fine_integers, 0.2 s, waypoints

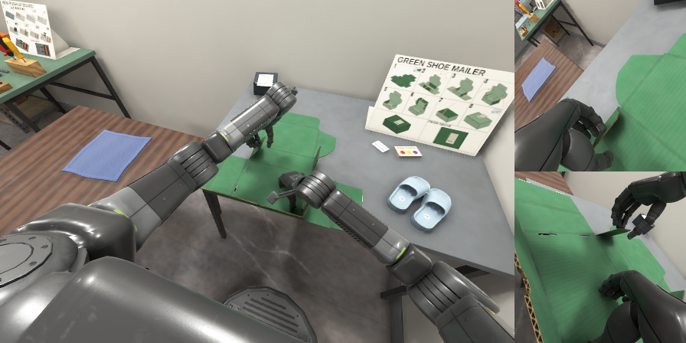R 450 65 16, 1 0 -100, 82 58 1, 81, tips 14 -3 124, 21 93 125, 4 93 124, -12 95 122, -27 93 108. L 599 203 84, -5 -20 -98, -25 -95 21, 30, tips 15 -24 124, 21 -69 125, 4 -69 125, -12 -70 122, -28 -72 109. Base. Head 20 51. Camera 71 27 625, 57 22 -79, 35 -94 -1
44981,6502,1615,14423,27782,104,8059,1379,-297,12419,2064,9267,12549,364,9256,12447,-1235,9508,12163,-2733,9276,10787,59861,20343,8416,29074,-3727,-418,3023,1502,-2408,12437,2099,-6938,12495,391,-6924,12494,-1241,-6998,12164,-2781,-7215,10902,0,0,0,3577,8884

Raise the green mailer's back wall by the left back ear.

44620,6085,-251,14485,27833,-256,7874,1480,-8,12484,2075,9371,12551,365,9461,12547,-1243,9537,12166,-2802,9537,10644,59993,20313,8327,29072,-3730,-421,3052,1501,-2439,12446,2126,-7005,12546,393,-6941,12500,-1244,-6967,12167,-2771,-7250,10900,8,1,-1,3602,8863
